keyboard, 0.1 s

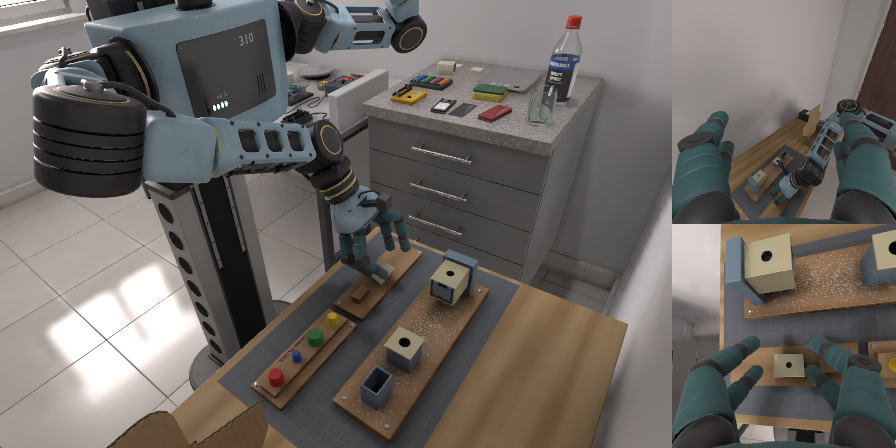R 50 471 538, 46 87 -17, -64 20 -74, 49, tips 18 -33 131, 19 32 131, -19 32 131, -19 -32 131. L 49 20 722, -2 9 -100, -100 -4 1, 112, tips 19 66 131, 19 -66 131, -19 -66 131, -19 66 131. Base. Camera 534, -4 59 81, 100 7 0

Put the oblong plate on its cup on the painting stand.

R> f6
